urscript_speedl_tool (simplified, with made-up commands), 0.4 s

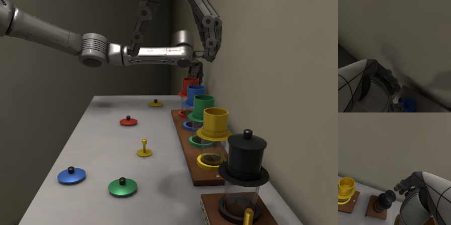R 5 48 450, 0 100 0, 97 0 -22, 104, tips 9 -10 133, 25 112 135, 7 113 135, -11 113 131. L 124 279 1211, 4 99 11, -39 12 -91, 25, tips 15 -30 134, 26 -71 135, 6 -71 135, -11 -43 71. Camera 344, 1 32 95, 100 -2 0

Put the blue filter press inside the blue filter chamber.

right: speedl(in_tool([0.000, 0.000, 0.000, 0.00, 0.00, 0.00]), a=5)
right: rq_move(0)
right: set_thumb([0.000, 0.000, 0.000])
right: set_index([0.000, 0.000, 0.000])
right: set_middle([0.000, 0.000, 0.000])
right: set_ring([0.000, 0.000, 0.000])
left: speedl(in_tool([-0.001, 0.003, 0.042, 0.00, 0.00, -0.02]), a=5)
left: rq_move(215)
left: set_thumb([0.002, -0.010, 0.000])
left: set_index([0.000, 0.012, 0.000])
left: set_middle([0.002, 0.013, 0.000])
left: set_ring([0.000, 0.000, 0.000])
